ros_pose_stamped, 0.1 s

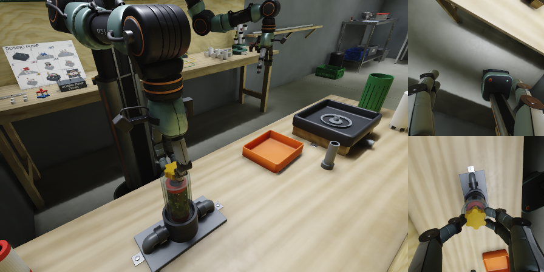R 578 -454 191, 0 0 -100, -87 49 0, 28, tips 0 -23 145, 12 23 146, -12 22 146. L 517 334 204, 0 0 -100, 0 -100 0, 126, tips 0 75 145, 12 -74 147, -12 -74 147. Base. Camera 795 -697 455, -44 73 -52, 86 50 -3
right_pose: {position: {x: 0.5782, y: -0.4540, z: 0.1907}, orientation: {x: 0.506, y: -0.862, z: 0.000, w: 0.001}}
right_gripper: {position: 0.0282}
right_thumb: {thumb_x: 0.0000, thumb_y: -0.0230, thumb_z: 0.1450}
right_index: {index_x: 0.0115, index_y: 0.0225, index_z: 0.1465}
right_middle: {middle_x: -0.0115, middle_y: 0.0221, middle_z: 0.1464}
left_pose: {position: {x: 0.5168, y: 0.3338, z: 0.2043}, orientation: {x: 1.000, y: 0.000, z: -0.001, w: 0.000}}
left_gripper: {position: 0.1261}
left_thumb: {thumb_x: 0.0000, thumb_y: 0.0751, thumb_z: 0.1454}
left_index: {index_x: 0.0115, index_y: -0.0741, index_z: 0.1465}
left_middle: {middle_x: -0.0115, middle_y: -0.0741, middle_z: 0.1465}
base: {forward: 0.0000, left: 0.0000, turn_left: 0.000}

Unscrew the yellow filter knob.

right_pose: {position: {x: 0.5778, y: -0.4547, z: 0.1909}, orientation: {x: 0.506, y: -0.863, z: 0.001, w: 0.001}}
right_gripper: {position: 0.0317}
right_thumb: {thumb_x: 0.0000, thumb_y: -0.0255, thumb_z: 0.1450}
right_index: {index_x: 0.0115, index_y: 0.0250, index_z: 0.1464}
right_middle: {middle_x: -0.0115, middle_y: 0.0246, middle_z: 0.1463}
left_pose: {position: {x: 0.5167, y: 0.3335, z: 0.2045}, orientation: {x: 1.000, y: 0.000, z: -0.001, w: 0.000}}
base: {forward: 0.0001, left: -0.0003, turn_left: 0.000}
